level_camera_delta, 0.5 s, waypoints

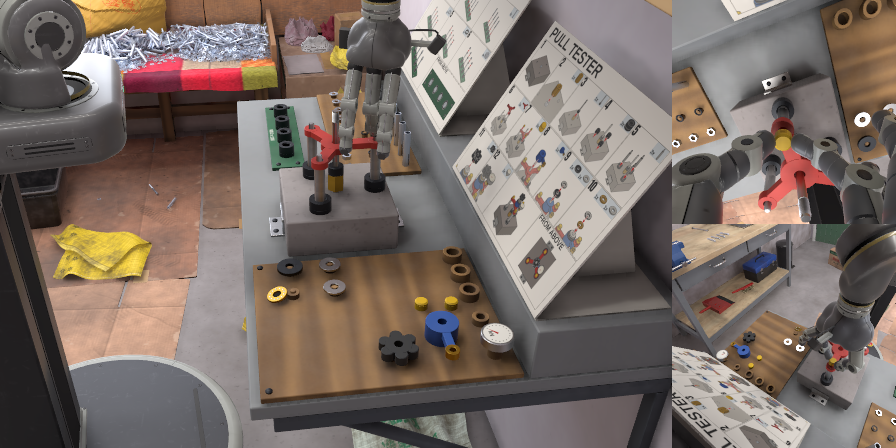R 66 525 1117, -1 100 -1, -25 -1 -97, 15, tips 0 -21 176, 30 95 176, 0 17 178, -30 94 176. Camera 716, 0 55 84, 100 0 0

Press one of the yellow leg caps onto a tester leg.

R500511500500500500486t500506498i500500500m500491497
